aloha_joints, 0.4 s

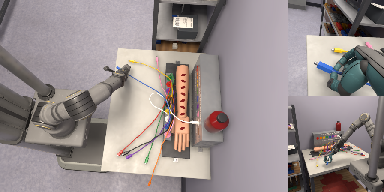R joints 7 42 49 122 37 5 -50, 307 341 859, -40 22 -89, 63 78 -9, 0, tips 14 31 90, 16 46 91, 6 37 56. Torso joints 551. Base. Camera 486 -191 1901, -4 35 -94, 100 8 -1
[0.125, 0.729, 0.860, 2.128, 0.643, 0.087, -0.869, 0.00, 0.014, 0.031, 0.090, 0.016, 0.046, 0.091, 0.006, 0.037, 0.056, 0.551, 0.000, 0.000, 0.000]

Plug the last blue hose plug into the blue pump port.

[0.037, 0.319, 0.830, 2.200, 1.182, -0.268, -0.717, 0.00, 0.015, 0.037, 0.087, 0.017, 0.041, 0.089, 0.006, 0.037, 0.053, 0.551, 0.000, 0.000, 0.000]
